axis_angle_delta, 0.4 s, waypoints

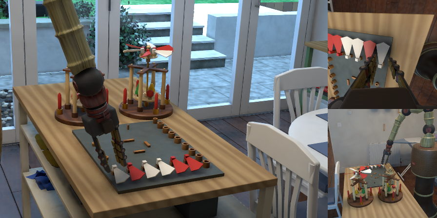R 442 -304 871, 31 0 -95, -95 2 -31, 37. Base. Camera -308 -1543 1561, 56 75 -33, 81 -58 5

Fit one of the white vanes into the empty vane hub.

position: 1.1 -0.1 -2.6; rotation: 0.25 -0.97 0.00 0.8; gripper: 2.4
base: 0.0 0.0 0.0
